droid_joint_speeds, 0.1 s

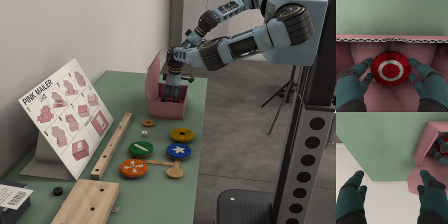R joints 85 86 -105 132 45 -55 -28, 462 -312 951, 58 0 -82, 0 100 0, 112, tips 19 -66 131, 19 66 131, -19 66 131, -19 -66 131. L joints 62 -9 -89 51 60 -76 -26, 481 -86 801, 8 0 -100, 0 100 0, 72, tips 19 42 131, 19 -47 132, -19 -50 132, -19 45 131. Torso joints 736. Base. Camera 326 1334 1432, 11 -89 -44, -99 -13 3

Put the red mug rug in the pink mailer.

[0.00, -0.01, 0.00, 0.00, 0.00, -0.01, 0.01, 0.00, 0.000, 0.000, 0.000, 0.000, 0.000, 0.000, 0.000, 0.000, 0.000, 0.000, 0.000, 0.000, -0.03, -0.01, 0.00, -0.06, -0.01, 0.04, -0.04, 0.48, 0.000, 0.000, 0.000, 0.000, 0.000, 0.000, 0.000, 0.000, 0.000, 0.000, 0.000, 0.000, 0.000, 0.000, 0.000, 0.00]
